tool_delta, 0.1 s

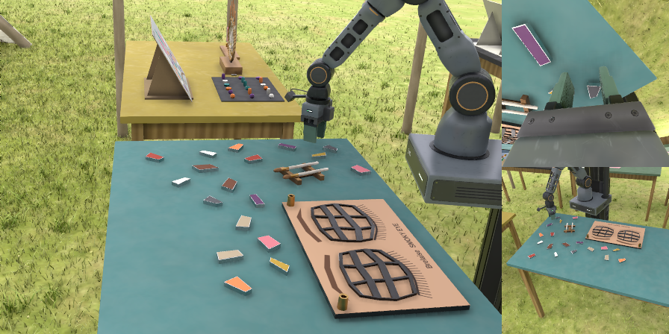R 217 603 1643, 0 100 0, 52 0 85, 44. Base. Camera 1441, 2 40 92, 100 -5 0

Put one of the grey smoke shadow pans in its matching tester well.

R500500500500500500500
